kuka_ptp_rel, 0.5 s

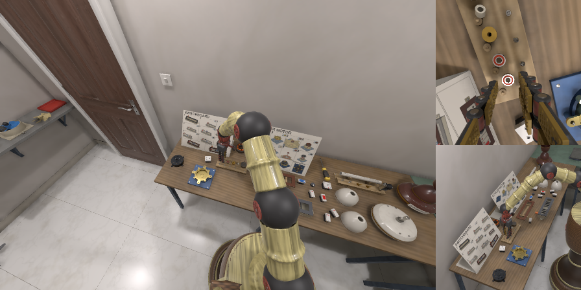R joints -17 47 9 84 0 40 -46, 674 202 72, -1 0 -100, -89 45 1, 32. Torso joints 271. Base. Camera 57 200 958, 64 4 -77, 7 -100 0

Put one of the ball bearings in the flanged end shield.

PTP_REL {A1 0.09, A2 1.79, A3 0.88, A4 -0.76, A5 0.00, A6 -1.95, A7 -0.10}
